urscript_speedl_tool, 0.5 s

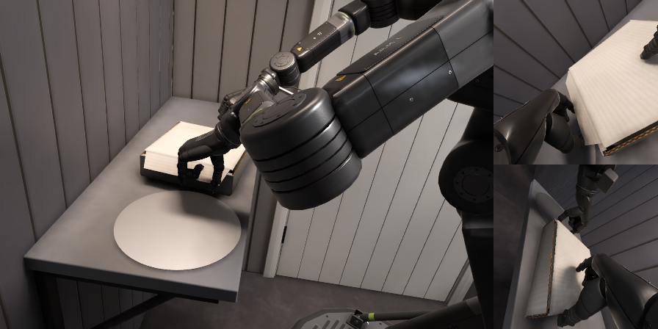R 1 387 870, -37 93 5, -60 -20 -77, 63, tips 15 -10 123, 15 94 126, 6 44 74, -10 40 66, -21 39 60. L -55 414 664, -1 100 0, 97 1 -22, 29, tips 12 -16 124, 14 -77 125, 6 -43 74, -10 -40 66, -21 -39 60. Base. Camera 1248, 6 47 88, 99 -12 0

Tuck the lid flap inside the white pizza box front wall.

speedl(in_tool([-0.001, -0.001, -0.007, -0.12, 0.00, 0.05]), a=5) # right
rq_move(112) # right
set_thumb([0.000, 0.000, 0.000]) # right
set_index([0.000, 0.000, 0.000]) # right
set_middle([0.000, 0.000, 0.000]) # right
set_ring([0.000, 0.000, 0.000]) # right
set_little([0.000, 0.000, 0.000]) # right
speedl(in_tool([0.014, -0.002, -0.028, 0.00, 0.00, 0.00]), a=5) # left
rq_move(181) # left
set_thumb([0.005, -0.001, 0.001]) # left
set_index([0.003, 0.001, 0.000]) # left
set_middle([0.000, 0.000, 0.000]) # left
set_ring([0.000, 0.000, 0.000]) # left
set_little([0.000, 0.000, 0.000]) # left
set_base([0.000, 0.000, 0.000])
